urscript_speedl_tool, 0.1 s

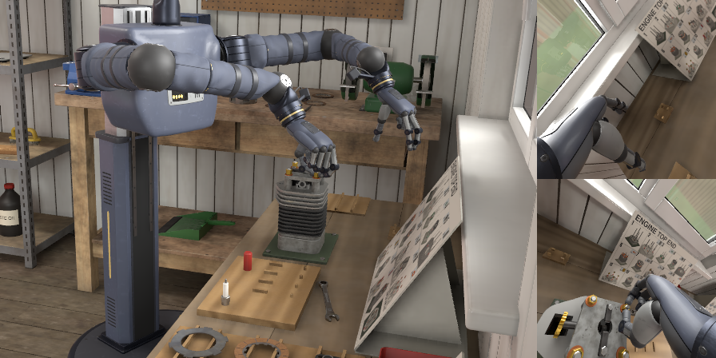R 124 435 1447, 1 100 0, 85 -1 -53, 2, tips 16 35 106, 18 57 108, 7 45 63, -10 43 56, -22 42 51. L 341 401 1697, -1 100 0, -73 -1 68, 94, tips 15 8 124, 24 -101 125, 6 -101 125, -10 -41 66, -21 -39 60. Base. Camera 608, 1 29 96, 100 -4 0

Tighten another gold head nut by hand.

speedl(in_tool([0.000, 0.000, 0.000, 0.00, 0.00, 0.00]), a=5) # right
rq_move(251) # right
set_thumb([-0.005, -0.040, 0.015]) # right
set_index([-0.005, 0.045, 0.020]) # right
set_middle([0.000, 0.000, 0.000]) # right
set_ring([0.000, 0.000, 0.000]) # right
set_little([0.000, 0.000, 0.000]) # right
speedl(in_tool([0.000, 0.000, 0.000, 0.00, 0.00, 0.00]), a=5) # left
rq_move(6) # left
set_thumb([0.000, 0.000, 0.000]) # left
set_index([0.000, 0.000, 0.000]) # left
set_middle([0.000, 0.000, 0.000]) # left
set_ring([0.000, 0.000, 0.000]) # left
set_little([0.000, 0.000, 0.000]) # left
set_base([0.000, 0.000, 0.00])
